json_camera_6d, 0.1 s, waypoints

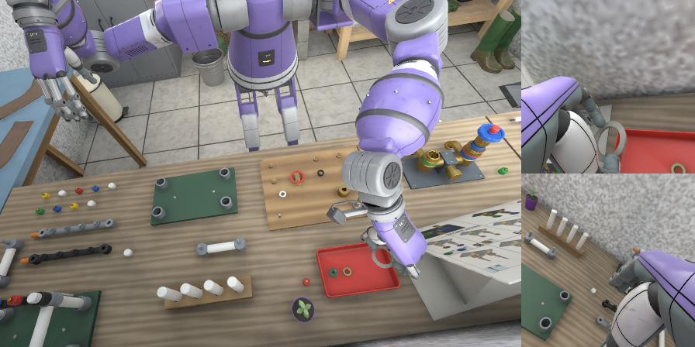R -391 -174 559, 10 52 85, 14 84 -53, 96, tips 15 -12 123, 21 106 124, 4 106 125, -13 107 122. L 253 170 514, 9 51 85, -68 -60 43, 23, tips 17 -21 107, 17 -73 108, 7 -45 62, -10 -44 56. Base. Camera 663, -9 -52 -85
{"right": {"position": [-0.391, -0.174, 0.559], "rotation": [0.986, -0.167, -0.008, 0.138, 0.837, -0.529], "gripper": 0.096, "thumb": [0.015, -0.012, 0.123], "index": [0.021, 0.106, 0.124], "middle": [0.004, 0.106, 0.125], "ring": [-0.013, 0.107, 0.122]}, "left": {"position": [0.253, 0.170, 0.514], "rotation": [-0.730, 0.615, -0.297, -0.678, -0.598, 0.429], "gripper": 0.023, "thumb": [0.017, -0.021, 0.107], "index": [0.017, -0.073, 0.108], "middle": [0.007, -0.045, 0.062], "ring": [-0.010, -0.044, 0.056]}, "base": [0.000, 0.000, 0.000]}

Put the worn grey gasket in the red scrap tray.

{"right": {"position": [-0.390, -0.175, 0.559], "rotation": [0.986, -0.166, -0.006, 0.137, 0.837, -0.530], "gripper": 0.096, "thumb": [0.015, -0.012, 0.123], "index": [0.021, 0.106, 0.124], "middle": [0.004, 0.106, 0.125], "ring": [-0.013, 0.107, 0.122]}, "left": {"position": [0.256, 0.191, 0.543], "rotation": [-0.750, 0.596, -0.287, -0.657, -0.621, 0.427], "gripper": 0.008, "thumb": [0.018, -0.032, 0.104], "index": [0.018, -0.062, 0.104], "middle": [0.007, -0.045, 0.062], "ring": [-0.010, -0.043, 0.057]}, "base": [0.000, 0.000, 0.000]}
